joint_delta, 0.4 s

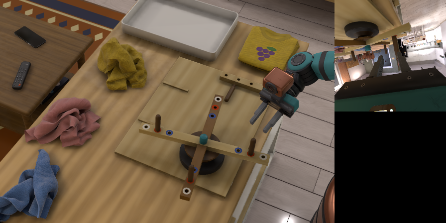R joints 20 -8 131 79 66 -118, 603 13 153, 55 75 -37, -81 59 0, 38. Camera 788 1028 1348, 6 -65 -76, -99 -11 2

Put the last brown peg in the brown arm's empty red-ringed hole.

R519550400244498613500
